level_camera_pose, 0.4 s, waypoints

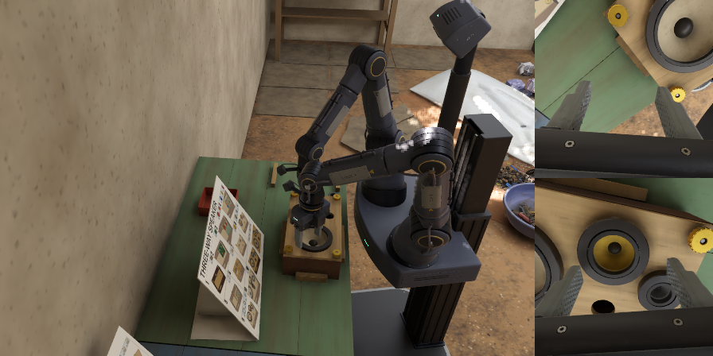R 136 1077 1246, 1 100 0, -17 0 98, 86. L 125 1011 1015, 0 100 0, 77 0 64, 66. Base. Camera 1209, 0 61 79, 100 -1 0
R534769562501600500483500598086 L531753504500600500577500564066 B500500500

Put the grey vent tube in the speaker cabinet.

R559767592511599498514500599085
